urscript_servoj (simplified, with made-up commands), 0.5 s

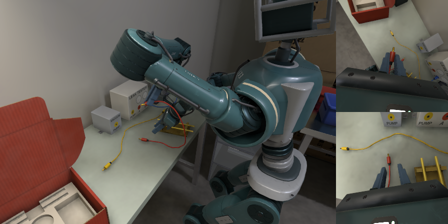R joints 62 5 -88 104 -155 82 70, 425 124 77, 57 28 -77, 45 -89 1, 31. L joints 135 40 -115 129 -81 97 134, 374 222 284, 28 42 -87, 83 -56 0, 13. Torso joints 366. Base. Camera -79 718 671, 50 -67 -54, -79 -61 3
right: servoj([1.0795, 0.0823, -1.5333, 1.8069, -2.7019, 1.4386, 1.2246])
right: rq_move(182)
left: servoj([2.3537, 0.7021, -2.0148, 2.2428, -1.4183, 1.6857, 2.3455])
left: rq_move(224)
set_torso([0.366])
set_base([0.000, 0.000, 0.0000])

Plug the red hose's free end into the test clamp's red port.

right: servoj([1.0898, 0.0409, -1.5770, 1.7701, -2.7123, 1.4302, 1.2795])
left: servoj([2.3513, 0.7024, -2.0164, 2.2445, -1.4208, 1.6837, 2.3471])
left: rq_move(254)
set_torso([0.367])
set_base([0.000, 0.000, -0.0001])
